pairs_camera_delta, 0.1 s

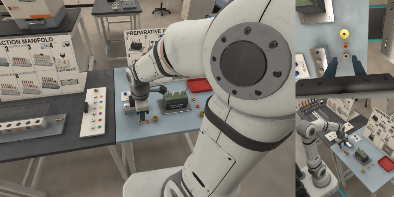R -28 70 627, 1 67 74, 18 73 -66, 39. Camera 1423, 0 -67 -74

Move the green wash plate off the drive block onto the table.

position x=+29 y=-42 z=-19 rotation rx=+0.0 ry=+0.1 rz=+0.0 grip=+17
